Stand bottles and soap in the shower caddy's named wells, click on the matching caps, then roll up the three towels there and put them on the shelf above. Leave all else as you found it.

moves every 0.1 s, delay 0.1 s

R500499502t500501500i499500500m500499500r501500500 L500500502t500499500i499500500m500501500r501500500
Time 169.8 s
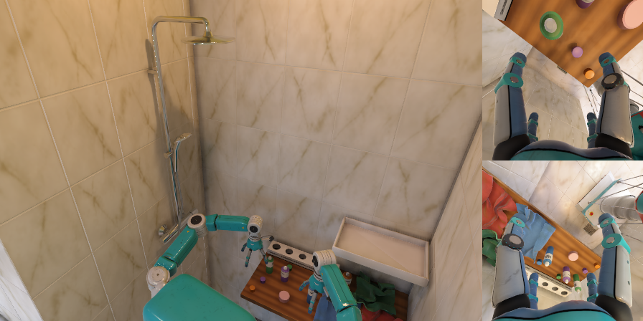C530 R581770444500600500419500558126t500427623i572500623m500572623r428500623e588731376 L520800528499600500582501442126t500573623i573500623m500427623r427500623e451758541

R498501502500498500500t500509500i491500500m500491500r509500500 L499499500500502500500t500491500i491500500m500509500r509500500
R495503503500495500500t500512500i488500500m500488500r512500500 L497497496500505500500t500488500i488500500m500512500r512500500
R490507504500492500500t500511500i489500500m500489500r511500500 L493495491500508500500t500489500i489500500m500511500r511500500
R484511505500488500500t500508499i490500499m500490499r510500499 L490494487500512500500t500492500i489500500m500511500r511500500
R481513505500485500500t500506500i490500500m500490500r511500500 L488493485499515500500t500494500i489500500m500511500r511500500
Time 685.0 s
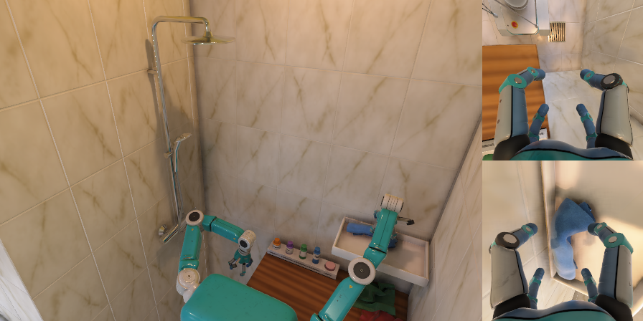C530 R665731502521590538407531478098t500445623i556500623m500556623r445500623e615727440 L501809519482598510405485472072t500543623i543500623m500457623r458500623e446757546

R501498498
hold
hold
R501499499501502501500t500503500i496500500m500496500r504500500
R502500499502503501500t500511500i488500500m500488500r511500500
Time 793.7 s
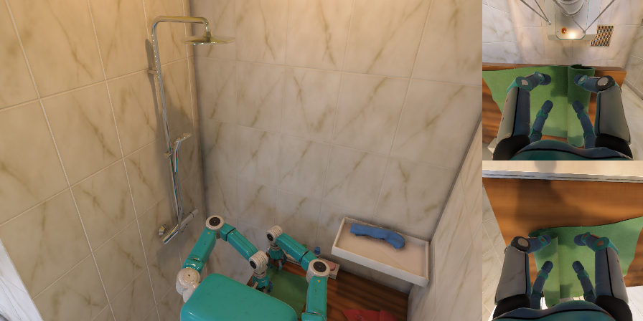C530 R554824535513599493527490404051t500468623i532500624m500532623r468500623e587775479 L528825492513599493405510472050t500532623i532500623m500468623r468500623e468765544

hold
L500499499
hold
hold
R497500500t500503499i496500499m500497499r503500499 L497500501t500499500i497500500m500502500r502500500
R494500502t500508498i489500497m500490498r510500498 L494501502501500501500t500494499i490500498m500509498r509500498
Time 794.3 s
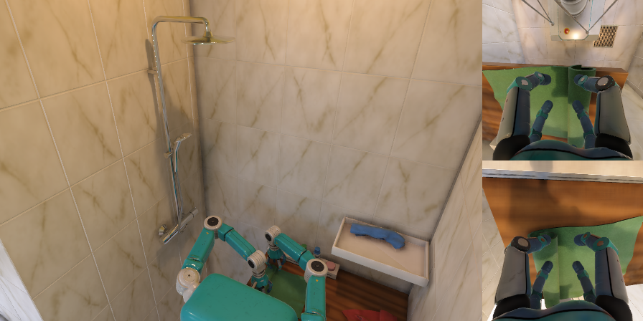C530 R554824535514599493527489404051t500468623i532500623m500532623r468500623e586775479 L528825492514599492405511472050t500532623i532500623m500468623r468500623e468765544

R489501504501500501500t500503499i496500499m500497499r503500499 L490502504t500499500i497500500m500503500r503500500
R486502505t500507498i490500497m500490497r510500497 L488502505501500501500t500493498i490500497m500510497r510500497
R485502506501500502500t500497501i504500501m500503501r497500501 L487503505t500501501i503500501m500498501r498500501
R484502506 L487502505501500502500m500497501r497500501
R488501504 L489501504
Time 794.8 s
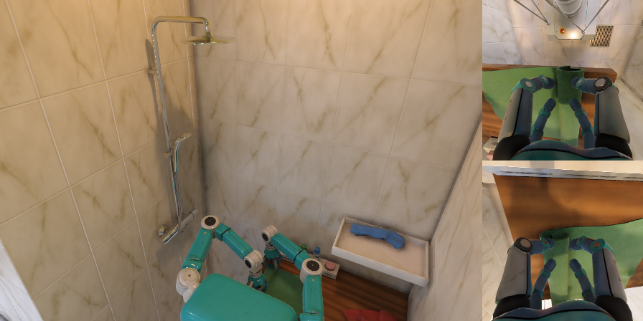C530 R548826538512599494527491404039t500473622i525500622m500526622r475500622e579776481 L523827494512599494404510472039t500527622i525500622m500474622r474500622e463765546

R492501502 L492501503
R496500501
hold
hold
hold
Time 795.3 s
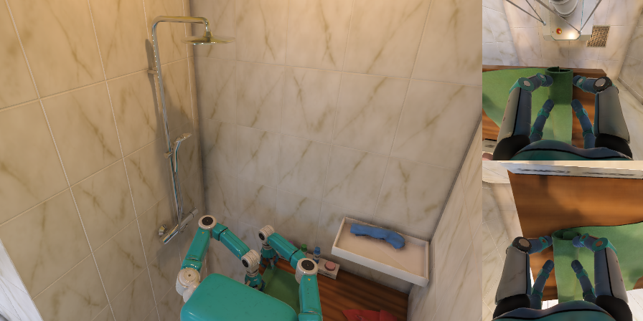C530 R545827539511599494527491404045t500470623i529500623m500529623r471500623e577776481 L520828496511599494404509472045t500529623i529500623m500471623r471500623e461766546

R499501500 L499501499
R499504500500500501500 L499504500
R498507500 L499507500e500501500
R498509499 L499510500e502503499
R499511499 L499511499e502508500
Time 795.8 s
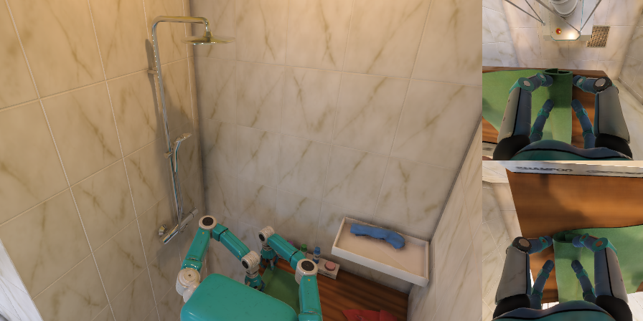C530 R544830539511599494527491404045t500470623i529500623m500529623r471500623e577778481 L520831496511599494404509472045t500529623i529500623m500471623r471500623e461767546

R500511499 L499511499
R500508499 L500508499
R500506499 L500505499
Li501500500
Ri501500501 L499502500
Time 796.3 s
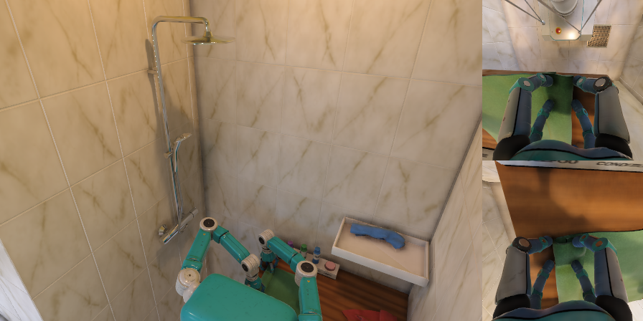C530 R544834539511599494527491404045t500470623i529500623m500529622r471500623e577780481 L520835496511599494404509472045t500529623i528500623m500471623r471500623e461770546

hold
Rm500501501 Lm500499501
Li502500500m500503501r503500501
hold
Ri501500500m500501501 Lm500503501r503500501
Lm500504501r503500501
Ri502500500 Lr503500501
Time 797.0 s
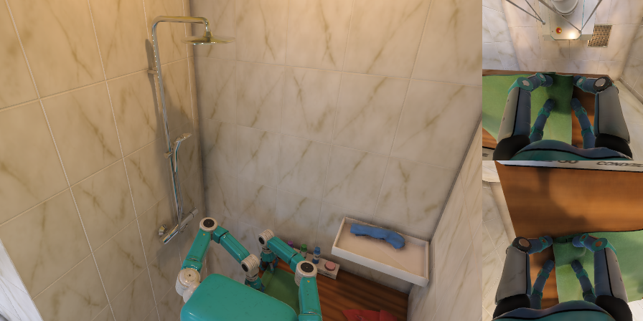C530 R544834539511599494527491404045t500470623i529500623m500529623r471500623e576780481 L520835496512599494404510472043t500529623i529500623m500473624r474500625e461770547

Rm500501501 Lr503500501
Lr504500501
Lm500504501
Lr504500501
hold
Ri500500501m500502501 Lr504500500
Lm500504501r505500499
Lr506500499
Lr506500499
Lr506500499
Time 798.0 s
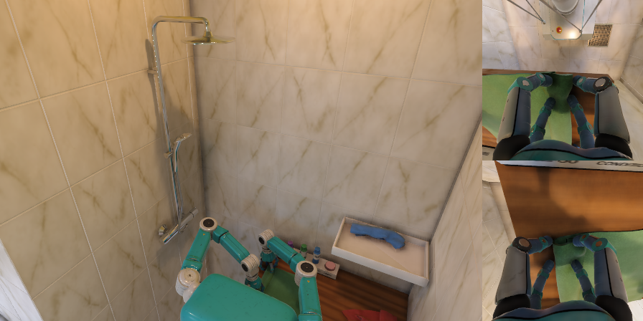C530 R544834539511599494527491404045t500470623i530500624m500529623r471500623e576780481 L520834496512599494404510472041t500529623i529500623m500474626r482500626e461770547

Lr506500498
Lr507500498
Rm500496501r504500501 Lr507500498
Lm500504501r506500498
Rm500496501r504500501 Lm500504500r507500497
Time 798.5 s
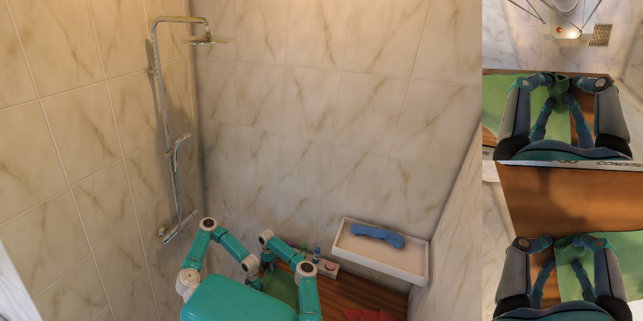C530 R544834539511599494527491404044t500470623i530500624m500528624r473500624e576780481 L520834496512599494404510472041t500529623i530500623m500475627r489500624e461770547

R500501500m500496501r504500501 Lm500505500
Rm500496501r504500501 L498503499m500506499r504500498
Rr504500501
Rm500496501r504500501
Rr504500501
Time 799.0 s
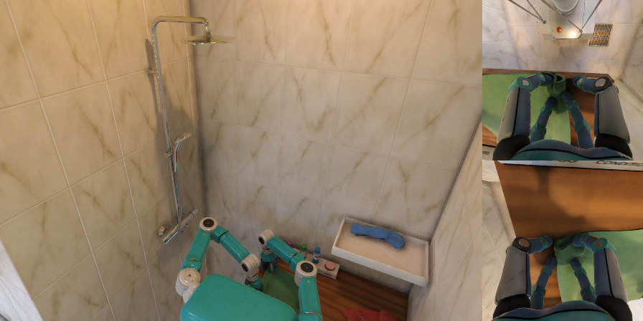C530 R544834539511599494527491404043t500470623i530500624m500527626r478500625e576780481 L520834496512599495404510472041t500529623i530500623m500475627r493500623e461770547

Rr504500500
Rm500496501r505500500
Rr506500499
Rm500495500r506500499
Rm500494499r507500498
Rr507500498
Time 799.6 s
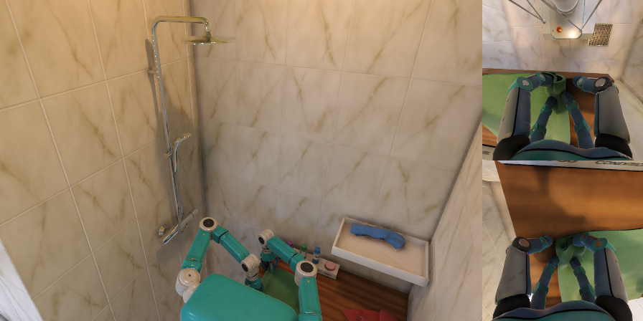C530 R544834539511599493527491404042t500470623i530500624m500526627r485500625e576780481 L520834496512599495404510472041t500529623i530500623m500475627r493500623e461770547

Rr507500498
Rr507500498
Rm500494500r506500498
hold
hold
Rm500493499
